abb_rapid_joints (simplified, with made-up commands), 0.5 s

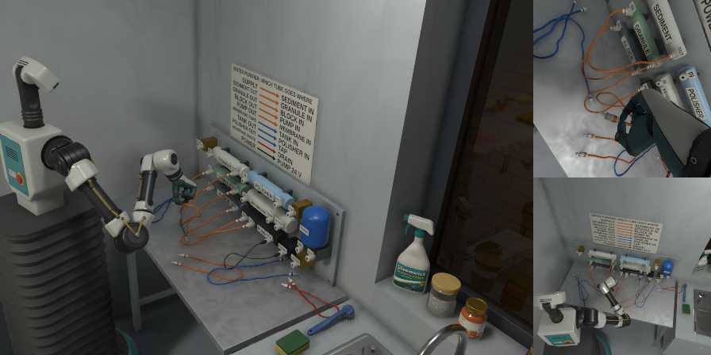R joints 7 40 137 34 -111 17, 365 -337 1023, -20 -20 -96, 97 9 -22, 0, tips 17 38 107, 19 54 109, 7 45 63, -10 43 56, -22 42 51. Torso joints 397. Base. Camera -758 -1589 1970, 72 54 -44, 62 -78 5
MoveAbsJ [7.2,40.1,137.2,34.2,-111.0,16.5], v10, fine, tool0;
g_MoveTo 0.0;
Set_thumb [17.2,38.3,106.8];
Set_index [18.7,54.4,109.1];
Set_middle [6.7,45.0,62.7];
Set_ring [-9.8,42.9,55.9];
Set_little [-21.7,41.6,50.8];
Set_torso [396.9];
Set_base [0.0,0.0,0.0];

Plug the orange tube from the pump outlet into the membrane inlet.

MoveAbsJ [9.5,32.4,133.8,16.7,-111.7,40.8], v150, fine, tool0;
Set_thumb [18.0,45.8,103.7];
Set_index [19.5,47.6,105.1];
Set_ring [-9.9,43.2,55.8];
Set_little [-21.1,41.0,51.3];
